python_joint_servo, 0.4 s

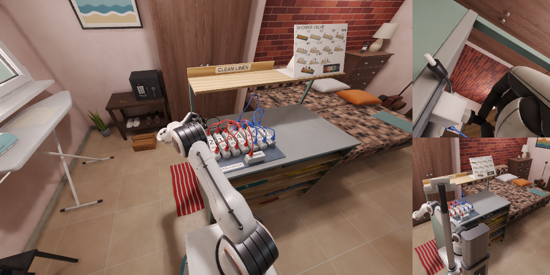R joints -19 56 76 -127 105 19, 752 -65 958, -20 -98 -9, 97 -22 15, 0, tips 12 56 154, 26 78 157, 9 64 89, -14 61 80, -32 60 72. Torso joints 470. Base. Head -15 43. Camera 19 136 1542, 71 -19 -68, -26 -97 0
arm.servo_j([-0.332, 0.972, 1.319, -2.224, 1.824, 0.323])
arm.gripper.move(0.000)
arm.move_thumb(0.012, 0.056, 0.154)
arm.move_index(0.026, 0.078, 0.157)
arm.move_middle(0.009, 0.064, 0.089)
arm.move_ring(-0.014, 0.061, 0.080)
arm.move_little(-0.032, 0.060, 0.072)
torso.move(0.470)
base.move(0.000, 0.000, 0.000)
head.move(-0.262, 0.750)

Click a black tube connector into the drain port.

arm.servo_j([-0.330, 0.960, 1.330, -2.225, 1.831, 0.293])
arm.move_thumb(0.029, 0.086, 0.136)
arm.move_index(0.033, 0.048, 0.136)
arm.move_ring(-0.015, 0.061, 0.080)
arm.move_little(-0.031, 0.060, 0.072)
